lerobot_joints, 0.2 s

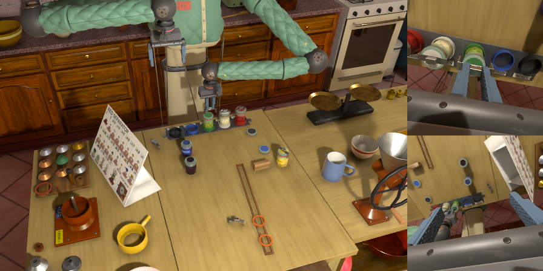R joints 96 53 -82 125 -80 98 -107, 613 -193 578, 0 0 -100, 0 -100 0, 110. L joints 56 35 -101 134 48 -89 105, 382 31 159, 0 0 -100, 5 -100 0, 19. Torso joints 940. Base. Camera 1899 -335 1297, -74 16 -65, 22 98 0
{"right_j1.pos": 95.8, "right_j2.pos": 53.0, "right_j3.pos": -81.7, "right_j4.pos": 125.2, "right_j5.pos": -80.0, "right_j6.pos": 98.5, "right_j7.pos": -106.8, "right_grip.pos": 100, "left_j1.pos": 55.6, "left_j2.pos": 35.5, "left_j3.pos": -100.5, "left_j4.pos": 134.3, "left_j5.pos": 48.2, "left_j6.pos": -88.9, "left_j7.pos": 104.6, "left_grip.pos": 18, "t1.pos": 940.4, "forward.pos": 0.0, "left.pos": 0.0, "turn_left.pos": 0.0}

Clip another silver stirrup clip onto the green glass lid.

{"right_j1.pos": 95.8, "right_j2.pos": 52.9, "right_j3.pos": -81.7, "right_j4.pos": 125.1, "right_j5.pos": -80.0, "right_j6.pos": 98.5, "right_j7.pos": -106.8, "right_grip.pos": 100, "left_j1.pos": 54.4, "left_j2.pos": 34.9, "left_j3.pos": -101.5, "left_j4.pos": 134.0, "left_j5.pos": 46.5, "left_j6.pos": -88.9, "left_j7.pos": 106.3, "left_grip.pos": 0, "t1.pos": 940.5, "forward.pos": -0.1, "left.pos": 0.0, "turn_left.pos": 0.0}
